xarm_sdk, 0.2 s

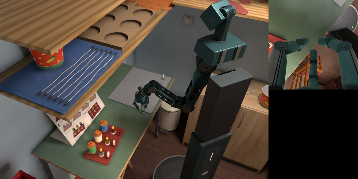R 268 298 1014, -1 1 -100, -71 -70 0, 24, tips 0 -20 153, 18 10 152, -17 10 152. Base. Camera -770 818 2223, 68 -31 -66, -40 -92 1
arm.set_servo_cartesian([267.9, 297.9, 1013.9, -179.8, 0.9, -45.4])
arm.set_gripper_position(138)
arm.move_thumb(0.0, -20.4, 152.6)
arm.move_index(18.0, 10.4, 152.2)
arm.move_middle(-17.1, 9.9, 152.5)
base.move(0.0, 0.0, 0.0)

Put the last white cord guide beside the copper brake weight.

arm.set_servo_cartesian([305.3, 259.9, 1009.8, -179.6, 0.2, -53.9])
arm.set_gripper_position(139)
arm.move_thumb(0.0, -19.7, 152.6)
arm.move_index(17.5, 9.6, 152.5)
arm.move_middle(-17.2, 10.5, 152.6)
